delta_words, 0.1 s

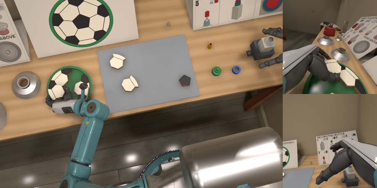R 407 1081 430, -78 59 20, 15 -13 98, 96, tips 15 -12 123, 21 106 124, 4 106 125. L -326 1310 334, -39 61 69, 87 -1 50, 36, tips 15 -12 125, 16 -81 126, 6 -44 67. Base. Camera 1352, 0 97 25, 100 0 0

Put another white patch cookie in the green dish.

R right 0 L right 1 down 4 near 1 tipaway 0 close 14t500495500i500505500m500500501 B500500500
